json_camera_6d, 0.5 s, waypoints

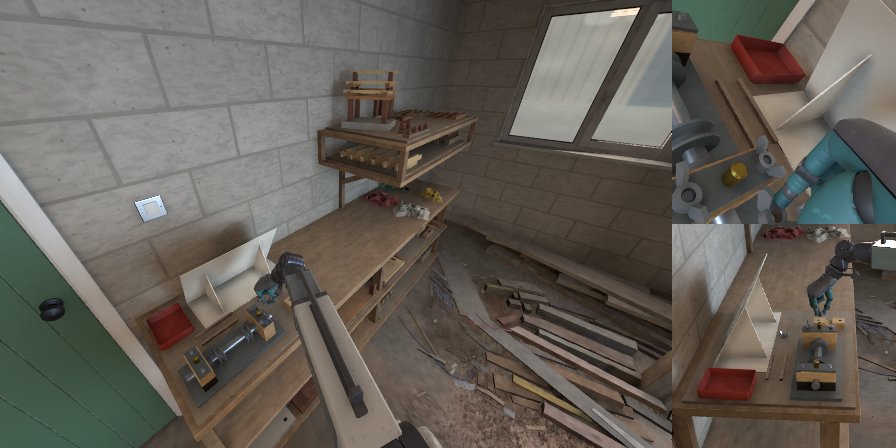R -263 298 927, 0 85 53, -98 -12 18, 0, tips 16 32 121, 16 61 122, 7 32 71, -8 28 65, -17 30 56. Base. Camera 1685, 0 -85 -53
{"arm": {"position": [-0.263, 0.298, 0.927], "rotation": [-0.217, 0.514, -0.830, -0.976, -0.116, 0.183], "gripper": 0.000, "thumb": [0.016, 0.032, 0.121], "index": [0.016, 0.061, 0.122], "middle": [0.007, 0.032, 0.071], "ring": [-0.008, 0.028, 0.065], "little": [-0.017, 0.030, 0.056]}, "base": [0.000, 0.000, 0.000]}

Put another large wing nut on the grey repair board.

{"arm": {"position": [-0.238, 0.356, 1.011], "rotation": [-0.436, 0.480, -0.761, -0.900, -0.231, 0.370], "gripper": 0.000, "thumb": [0.017, 0.042, 0.118], "index": [0.018, 0.051, 0.119], "middle": [0.007, 0.032, 0.070], "ring": [-0.008, 0.029, 0.064], "little": [-0.016, 0.031, 0.057]}, "base": [0.000, 0.000, 0.000]}
